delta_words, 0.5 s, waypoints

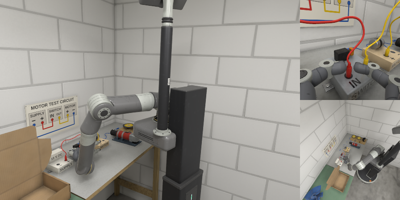R -452 628 1228, -40 8 91, 91 -1 40, 13, tips 0 -19 158, 30 125 157, 0 17 160, -30 120 161. Base. Camera 1561, 1 22 98, 100 -3 0

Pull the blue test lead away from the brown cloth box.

R right 26 up 18 near 59 open 2t500499500i500500500m500501500r500506495
